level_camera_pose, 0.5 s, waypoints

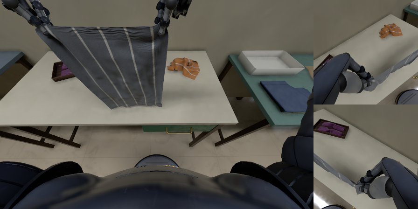R 12 112 287, -30 93 -22, -20 17 97, 0, tips 15 40 125, 25 46 124, 6 51 127, -10 43 56, -22 42 51. L -265 111 288, 30 93 -22, -20 -17 -97, 0, tips 14 -42 125, 24 -47 124, 7 -50 127, -10 -43 56, -22 -42 51. Base. Head 0 57. Camera 1404, 0 84 54, 100 0 0
R503528322470593478480517597000t500500500i500500500m500500500r500500500l500500500 L434528322530593478480483403000t500500500i500500500m500500500r500500500l500500500 B500500500 E500500

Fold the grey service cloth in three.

R492528309473592471477523594000t504532485i493488494m498483490l501499501 L423528308528592471480476405000t504469485i495512494m497516490l501501500
